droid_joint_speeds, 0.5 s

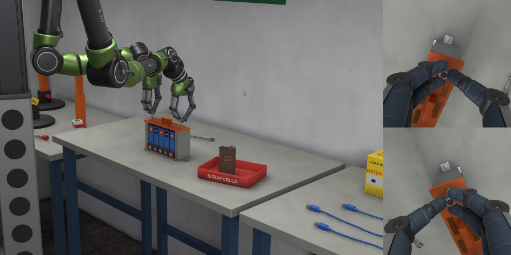R joints -45 13 81 -25 -62 -139, 482 121 164, 0 0 -100, -99 -17 0, 1, tips 0 -9 145, 12 10 147, -12 8 146. L joints 3 -17 113 -25 -64 -139, 407 283 162, 0 0 -100, 77 64 0, 0, tips 0 9 145, 12 -9 147, -12 -9 147. Torso joints 834. Base. Camera -117 -1840 708, 30 92 -27, 95 -31 0

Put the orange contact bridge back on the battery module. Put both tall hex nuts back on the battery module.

[0.00, 0.01, -0.10, -0.02, 0.08, 0.04, 1.00, 0.000, 0.000, 0.000, 0.000, 0.000, 0.000, 0.000, 0.000, 0.000, 0.00, 0.01, -0.09, -0.02, 0.08, 0.03, 1.00, 0.000, 0.000, 0.000, 0.000, 0.000, 0.000, 0.000, 0.004, -0.001, 0.000, 0.000, 0.000, 0.000]
